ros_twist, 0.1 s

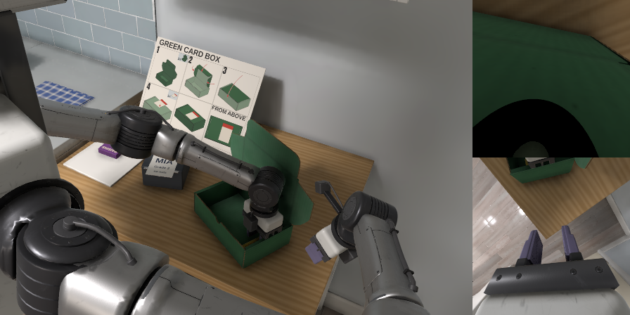R 500 -330 172, 7 40 -91, 98 -17 0, 36. L 531 -146 29, 0 0 -100, -18 -98 0, 38. Base. Camera -54 -564 838, 59 52 -62, 70 -71 7

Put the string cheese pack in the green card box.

right_twist: {linear: {x: 0.000, y: 0.000, z: 0.000}, angular: {x: 0.00, y: 0.00, z: 0.00}}
right_gripper: {position: 0.036}
left_twist: {linear: {x: 0.000, y: 0.000, z: 0.030}, angular: {x: 0.00, y: 0.00, z: 0.00}}
left_gripper: {position: 0.038}
cmd_vel: {linear: {x: 0.000, y: 0.000}, angular: {z: 0.00}}
